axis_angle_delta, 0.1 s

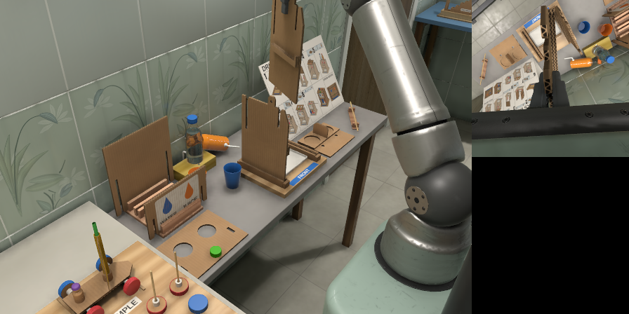R 586 -304 535, 0 0 -100, 44 90 0, 5. Base. Camera -72 664 881, 53 -62 -58, -76 -65 0

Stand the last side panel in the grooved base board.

position: 0.2 -2.6 -4.6; rotation: 0.00 0.00 1.00 6.5; gripper: 0.0
base: 0.0 0.0 0.0
